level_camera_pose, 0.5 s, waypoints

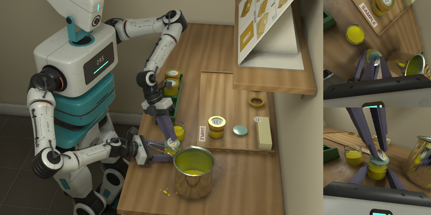R 32 1268 1335, 90 34 27, 29 0 -96, 65. L 24 1191 1339, 35 89 -28, 70 -45 -55, 21. Base. Camera 1290, -1 61 79, 100 1 0
R508817584590534527529500404065 L506798585535589472570455445021 B500500500

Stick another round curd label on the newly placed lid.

R508817584590534527529500404054 L506800585511599491578486439021
